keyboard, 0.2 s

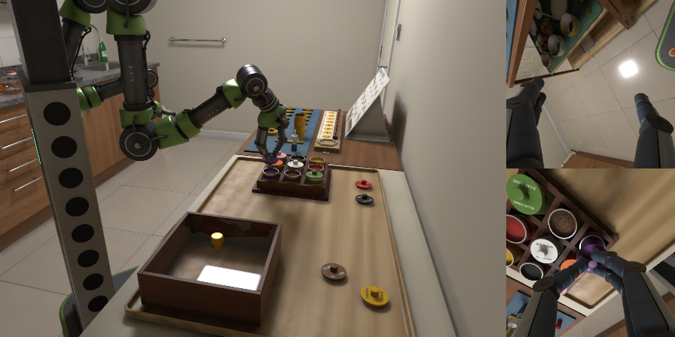R 58 392 1018, 0 100 0, -86 0 -52, 3, tips 0 -11 145, 12 9 146, -12 10 147. L -351 453 1437, 47 82 32, -68 57 -46, 126, tips 0 75 145, 12 -74 147, -12 -74 147. Base. Camera 510, 0 40 92, 100 -1 0

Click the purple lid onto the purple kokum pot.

R> d2 f14 s3 x3
